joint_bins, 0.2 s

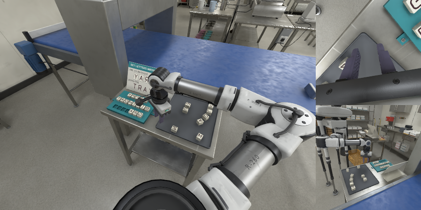R joints 60 98 -88 122 -83 87 -62, 650 10 63, 1 1 -100, 83 56 1, 33. Torso joints 606. Base. Head 2 46. Camera 251 2 559, 70 2 -72, 3 -100 0

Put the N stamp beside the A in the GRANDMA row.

152 123 130 138 125 132 62 76 127 128 128 128 128 128
